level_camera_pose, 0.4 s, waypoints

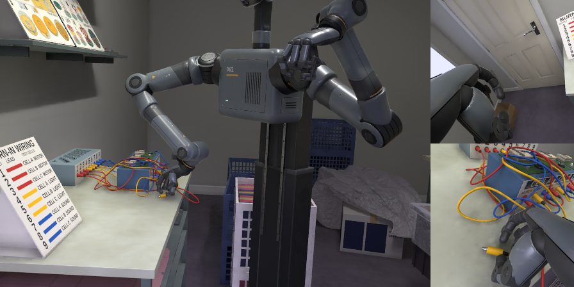R -177 479 1695, -24 94 -25, -59 6 81, 10, tips 18 28 107, 26 65 109, 6 44 75, -13 40 67. L 191 9 1060, -16 98 -11, 80 20 56, 10, tips 18 -28 107, 26 -65 109, 6 -44 75, -13 -40 67. Base. Camera 1307, 1 16 99, 100 -4 0
R456620674476594475441506581010t500500500i500500500m500500500r500500500 L548502515484598489580520556010t500500500i500500500m500500500r500500500 B500500500

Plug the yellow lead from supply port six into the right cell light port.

R455623673477594476441506580010r500500501 Lt500500499m500500501r500499500 B500500501
